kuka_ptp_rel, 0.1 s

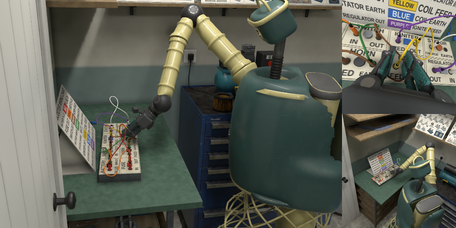R joints 134 23 35 133 -141 -47 122, 674 -61 78, 69 13 -71, 18 -98 0, 26. Torso joints 595. Base. Camera 211 1372 813, 16 -91 -38, -98 -19 4

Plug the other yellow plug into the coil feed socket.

PTP_REL {A1 1.19, A2 0.02, A3 -0.09, A4 0.62, A5 1.51, A6 0.66, A7 -0.62}
